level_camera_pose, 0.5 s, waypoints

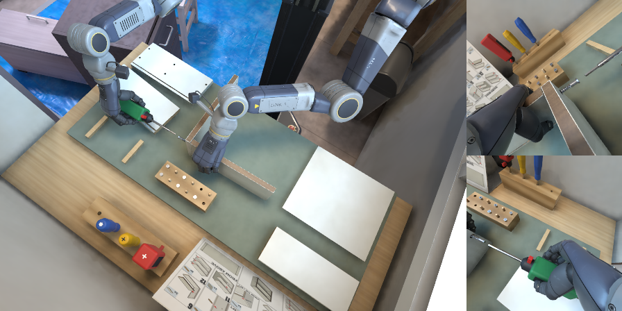R -238 726 407, 48 86 19, -45 42 -79, 36, tips 15 21 124, 21 72 126, 4 72 125, -13 72 122, -28 71 109. L -30 775 274, 3 100 3, 54 -4 84, 9, tips 16 -28 124, 21 -52 125, 3 -52 125, -13 -52 122, -28 -51 109. Base. Camera 840, 7 93 35, 100 -7 0
R440682352548586519455542421036t500500500i500500500m500500500r500500500l500500500 L493694318503600503554496584009t500500500i500500500m500500500r500500500l500500500 B500500500

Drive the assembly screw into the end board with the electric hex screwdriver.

R441682351548586519455542421021t503529492i499484496m501494498r500496500l500498500 L493696319503600504553495585000t505456477i498525486m503516491r501508496l501502499
